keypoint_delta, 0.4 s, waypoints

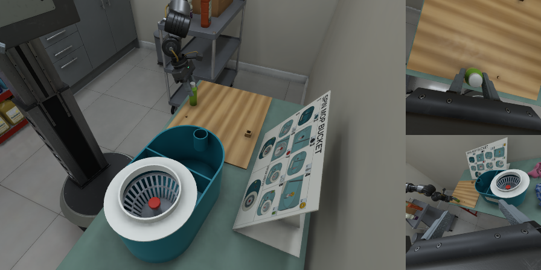R -398 244 388, 78 55 30, 15 30 -94, 110. L -43 622 834, 36 92 -13, -34 0 -94, 37. Base. Camera 705, 0 74 68, 100 0 0

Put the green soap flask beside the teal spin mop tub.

R500500500 L499493500505500511497500489 B500500500
